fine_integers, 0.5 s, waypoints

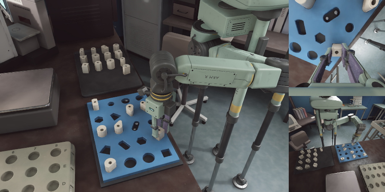R 538 288 57, 0 -1 -100, -86 -51 0, 26. Base. Camera 753 801 659, -23 -73 -64, -95 31 0
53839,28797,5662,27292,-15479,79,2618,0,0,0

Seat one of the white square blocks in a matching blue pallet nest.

53863,28786,4838,27304,-15481,87,1651,3,-8,-1
